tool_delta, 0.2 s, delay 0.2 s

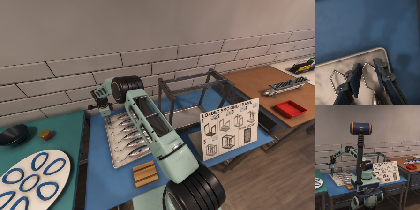R -364 711 573, -10 99 9, -42 -12 90, 29. Base. Head -19 44. Camera 742, 0 69 72, 100 0 0

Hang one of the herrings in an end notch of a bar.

R493509446511496500496 B500500500
